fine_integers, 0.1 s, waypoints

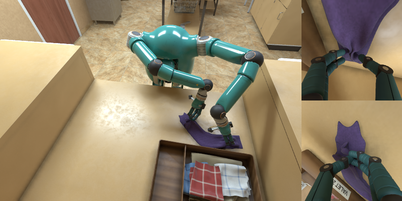R 425 216 31, 39 -19 -90, -61 67 -41, 0, tips 0 -3 142, 12 1 144, -12 3 144. L 526 427 38, 7 48 -87, -98 -12 -14, 32, tips 0 25 145, 12 -24 147, -12 -24 147. Base. Camera 1010 120 878, -62 -17 -77, -22 98 -5
42508,21575,3104,-10569,25906,-4726,0,0,-343,14210,1152,100,14364,-1151,298,14401,52621,42666,3810,-20463,17427,3781,3194,0,2512,14548,1152,-2388,14654,-1151,-2395,14680,0,0,0

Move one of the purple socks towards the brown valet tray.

42550,21550,3137,-10567,25909,-4728,0,0,1102,13392,1151,-899,13846,-1152,-888,13798,52586,42808,5939,-20470,17397,3706,3388,0,2531,14545,1151,-2411,14649,-1152,-2419,14675,2,3,-1
